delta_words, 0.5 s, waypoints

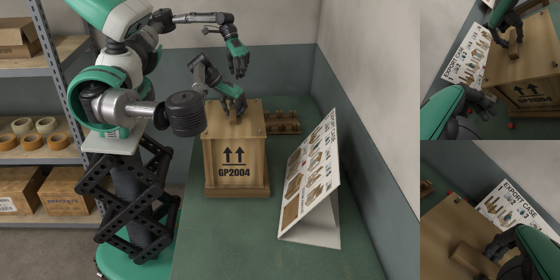R 49 620 1070, 2 100 -3, 100 -2 -5, 21, tips 15 27 124, 24 63 125, 6 63 126, -10 43 55, -22 42 51. L 71 579 1315, -1 100 -1, -47 0 89, 36, tips 15 -22 124, 24 -73 125, 6 -73 125, -10 -40 66, -21 -39 59. Base. Camera 899, -3 57 82, 100 6 0

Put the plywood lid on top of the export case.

R right 3 up 33 near 21 open 15t500491499i499510500m500512499r500499504l500499503 L right 54 down 106 near 12 ccw 5 close 4t500499500i500502500m500502500r500500501l501500500 B500500500
